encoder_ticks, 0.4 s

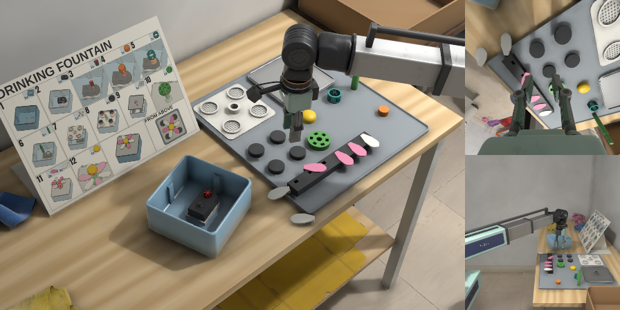R joints 49 94 148 151 0 -95 -22, 550 -568 117, 0 0 -100, -45 -89 0, 34. Torso joints 596. Base. Camera 1320 125 1109, -45 -52 -72, -76 65 0
2602,3123,148,151,2050,973,1797,34,596,0,0,2048

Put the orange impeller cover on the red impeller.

2683,3111,104,107,2048,986,1732,38,596,0,0,2048
